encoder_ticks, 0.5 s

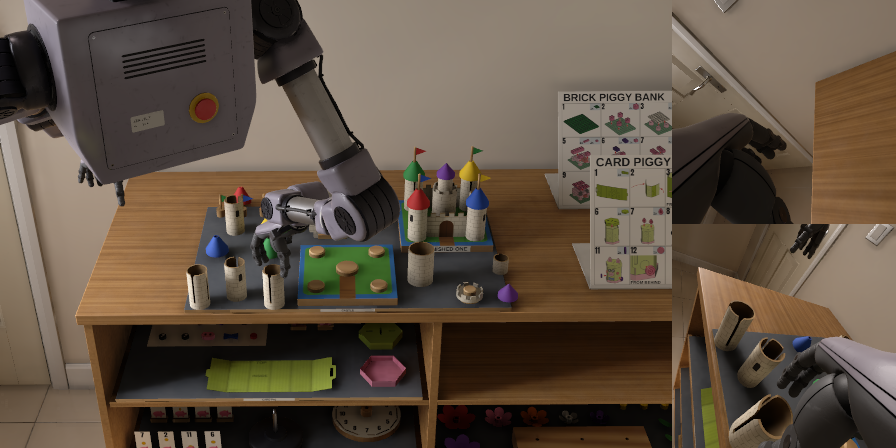R joints -37 14 108 20 -34 -14, 241 -312 112, 0 0 -100, 98 22 0, 56, tips 15 11 124, 24 83 125, 5 83 125, -11 40 66, -27 38 60. L joints 53 -23 8 136 33 -135, 615 -95 184, 0 0 -100, -100 0 0, 96, tips 15 12 123, 26 -105 124, 5 -106 125, -16 -106 122, -40 -102 103. Torso joints 709. Base. Camera -1300 442 1251, 74 -44 -52, -51 -86 -1
1623,2204,3280,2280,1657,1893,56,15,11,124,24,83,125,5,83,125,-11,40,66,-27,38,60,2652,1782,2139,3599,2428,517,96,15,12,123,26,-105,124,5,-106,125,-16,-106,122,-40,-102,103,709,0,0,2048

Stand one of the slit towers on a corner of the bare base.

1650,2186,3216,2299,1688,1850,56,15,12,124,24,82,125,5,82,125,-11,39,66,-27,38,60,2653,1782,2139,3599,2428,516,96,15,12,123,26,-105,124,5,-106,125,-16,-106,122,-40,-102,103,709,0,0,2048
